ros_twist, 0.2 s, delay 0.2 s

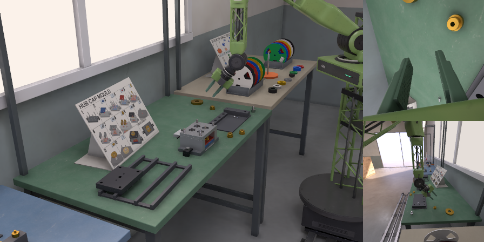R 788 -203 102, 50 -36 -79, -73 31 -61, 37. Base. Camera 1560 1771 788, -27 -89 -37, -95 30 -2

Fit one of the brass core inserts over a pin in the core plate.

twist: {linear: {x: -0.040, y: -0.037, z: -0.078}, angular: {x: 0.25, y: 0.83, z: 0.74}}
gripper: {position: 0.037}
cmd_vel: {linear: {x: 0.000, y: 0.000}, angular: {z: 0.00}}
